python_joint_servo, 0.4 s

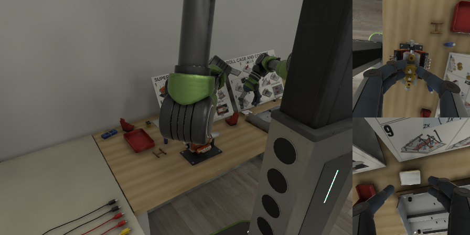R joints 21 7 75 37 -97 68, 467 -300 845, 0 1 -100, -1 -100 -1, 65, tips 0 -42 145, 12 40 146, -12 40 146. L joints -44 -29 124 -36 -75 -129, 290 125 951, -2 14 -99, 99 12 0, 17, tips 0 17 144, 12 -17 146, -12 -17 146. Torso joints 783. Base. Camera -402 515 1421, 79 -35 -50, -42 -91 -3
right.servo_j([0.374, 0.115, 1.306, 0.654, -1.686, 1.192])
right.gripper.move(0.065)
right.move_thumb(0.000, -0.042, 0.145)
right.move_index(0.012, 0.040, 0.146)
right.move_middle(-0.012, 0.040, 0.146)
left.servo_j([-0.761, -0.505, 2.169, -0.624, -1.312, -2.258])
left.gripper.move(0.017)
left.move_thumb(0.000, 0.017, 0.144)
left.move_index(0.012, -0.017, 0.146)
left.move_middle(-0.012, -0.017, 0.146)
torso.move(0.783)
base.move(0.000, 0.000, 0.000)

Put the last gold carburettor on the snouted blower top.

right.move_index(0.012, 0.041, 0.146)
left.servo_j([-0.713, -0.511, 2.166, -0.579, -1.279, -2.291])
left.gripper.move(0.002)
left.move_thumb(0.000, 0.007, 0.140)
left.move_index(0.012, -0.008, 0.143)
left.move_middle(-0.012, -0.008, 0.143)
